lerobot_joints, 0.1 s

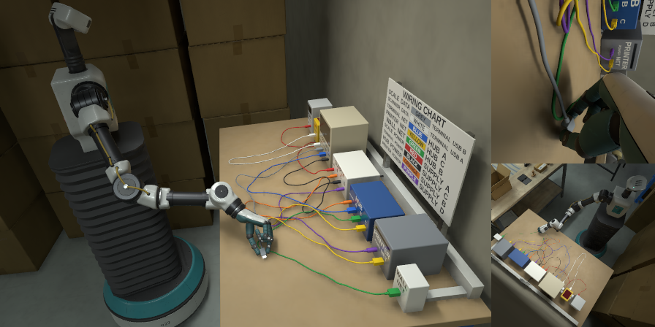R joints 7 44 67 -8 -44 10, 416 -708 853, -17 -70 -69, 97 -25 1, 6, tips 15 32 125, 15 62 126, 7 43 74, -10 40 66, -21 39 59. Torso joints 370. Base. Camera 176 -1424 1658, 25 81 -53, 93 -35 -10
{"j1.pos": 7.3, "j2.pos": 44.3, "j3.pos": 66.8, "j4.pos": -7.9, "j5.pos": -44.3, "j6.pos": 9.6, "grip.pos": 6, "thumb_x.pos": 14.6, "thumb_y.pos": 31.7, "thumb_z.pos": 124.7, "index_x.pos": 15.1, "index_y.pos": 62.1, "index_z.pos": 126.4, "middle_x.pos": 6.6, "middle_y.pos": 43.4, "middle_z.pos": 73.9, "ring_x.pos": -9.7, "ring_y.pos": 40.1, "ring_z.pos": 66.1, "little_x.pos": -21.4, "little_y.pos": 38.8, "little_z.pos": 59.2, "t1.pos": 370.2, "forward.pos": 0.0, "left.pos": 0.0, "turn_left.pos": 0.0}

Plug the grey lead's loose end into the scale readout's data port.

{"j1.pos": 7.4, "j2.pos": 44.2, "j3.pos": 66.6, "j4.pos": -7.7, "j5.pos": -44.2, "j6.pos": 9.4, "grip.pos": 0, "thumb_x.pos": 18.1, "thumb_y.pos": 58.6, "thumb_z.pos": 114.1, "index_x.pos": 21.2, "index_y.pos": 32.3, "index_z.pos": 113.9, "middle_x.pos": 6.6, "middle_y.pos": 43.4, "middle_z.pos": 71.0, "ring_x.pos": -9.7, "ring_y.pos": 40.1, "ring_z.pos": 63.2, "little_x.pos": -20.4, "little_y.pos": 39.3, "little_z.pos": 56.7, "t1.pos": 370.1, "forward.pos": -0.1, "left.pos": -0.1, "turn_left.pos": 0.0}
